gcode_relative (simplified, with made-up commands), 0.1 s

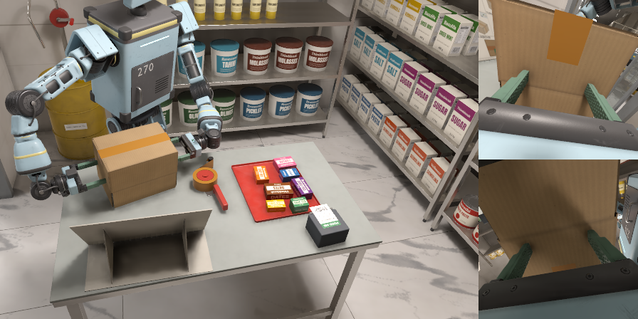R 244 -477 142, 39 92 0, -91 39 13, 96. L 361 -200 138, -39 -92 0, -91 39 14, 97. Base. Camera 1290 -1133 1124, -42 67 -61, 82 57 6

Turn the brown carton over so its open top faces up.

T1 G91 G1 X0.5 Y-0.5 Z7.7 A3.1 B7.2 C0.3 S95.9
T2 G91 G1 X-0.3 Y0.1 Z7.9 A2.9 B6.8 C0.1 S96.4
